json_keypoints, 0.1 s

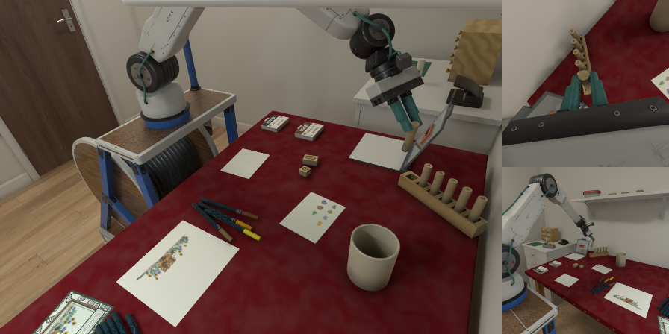R 1034 42 203, 59 -25 -76, -54 -83 -15, 17. Camera 1100 -661 569, -50 63 -59, 82 56 -9
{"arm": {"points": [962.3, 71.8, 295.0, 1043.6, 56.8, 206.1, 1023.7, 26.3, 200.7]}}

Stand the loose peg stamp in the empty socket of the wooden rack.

{"arm": {"points": [966.5, 95.2, 282.7, 1051.2, 69.7, 201.0, 1042.0, 52.0, 199.5]}}
